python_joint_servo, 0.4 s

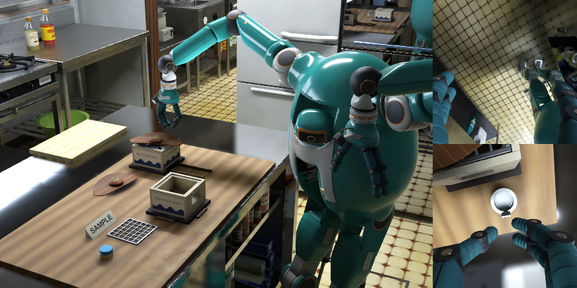R joints 59 113 -83 93 112 -60 57, 288 -624 114, 0 0 -100, 37 -93 0, 18, tips 0 -18 145, 12 17 147, -12 17 147. L joints 12 123 10 128 -56 81 -50, 281 338 295, 0 0 -100, 0 -100 0, 126, tips 0 75 145, 12 -74 147, -12 -74 147. Torso joints 486. Base. Camera 1176 1169 896, -48 -78 -40, -85 52 -1
right.servo_j([1.022, 1.966, -1.454, 1.626, 1.949, -1.048, 1.001])
right.gripper.move(0.018)
right.move_thumb(0.000, -0.018, 0.145)
right.move_index(0.012, 0.017, 0.147)
right.move_middle(-0.012, 0.017, 0.147)
left.servo_j([0.209, 2.139, 0.168, 2.233, -0.974, 1.411, -0.869])
left.gripper.move(0.126)
left.move_thumb(0.000, 0.075, 0.145)
left.move_index(0.012, -0.074, 0.147)
left.move_middle(-0.012, -0.074, 0.147)
torso.move(0.486)
base.move(0.000, 0.000, 0.000)

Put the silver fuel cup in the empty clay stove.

right.servo_j([1.011, 1.983, -1.446, 1.710, 1.921, -1.024, 1.217])
right.move_thumb(0.000, -0.018, 0.146)
